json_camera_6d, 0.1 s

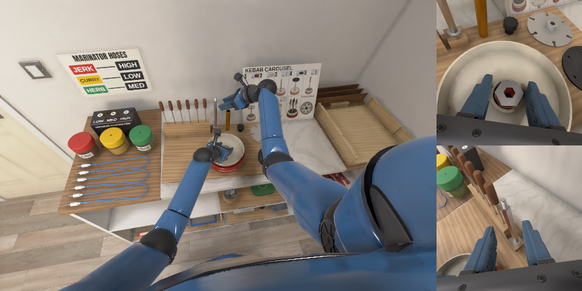R 27 -192 891, -72 11 69, 41 -73 54, 39. L 34 11 905, 39 -15 91, 86 42 -30, 50. Base. Camera 1709, 0 -59 -81
{"right": {"position": [0.027, -0.192, 0.891], "rotation": [-0.564, -0.670, -0.482, 0.412, -0.735, 0.539], "gripper": 0.039}, "left": {"position": [0.034, 0.011, 0.905], "rotation": [0.335, -0.897, -0.287, 0.859, 0.416, -0.298], "gripper": 0.050}, "base": [0.000, 0.000, 0.000]}

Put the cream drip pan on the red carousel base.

{"right": {"position": [0.027, -0.192, 0.891], "rotation": [-0.564, -0.670, -0.482, 0.412, -0.735, 0.539], "gripper": 0.039}, "left": {"position": [0.034, 0.014, 0.909], "rotation": [0.335, -0.897, -0.287, 0.859, 0.416, -0.298], "gripper": 0.038}, "base": [0.000, 0.000, 0.000]}
